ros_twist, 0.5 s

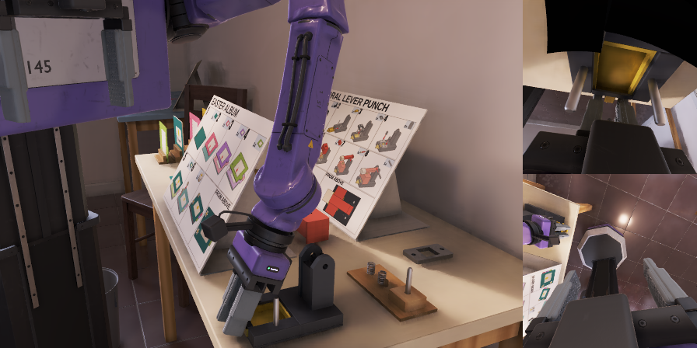R 333 -132 1134, 0 0 -100, 0 -100 0, 94. L 361 46 802, -22 -35 -91, 85 -52 0, 22. Base. Camera 726 -351 1190, -59 75 -30, 79 61 -1

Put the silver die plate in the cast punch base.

right_twist: {linear: {x: 0.000, y: 0.000, z: 0.000}, angular: {x: 0.00, y: 0.00, z: 0.00}}
right_gripper: {position: 0.094}
left_twist: {linear: {x: 0.000, y: 0.000, z: 0.055}, angular: {x: 0.00, y: 0.00, z: 0.00}}
left_gripper: {position: 0.022}
cmd_vel: {linear: {x: 0.000, y: 0.000}, angular: {z: 0.000}}
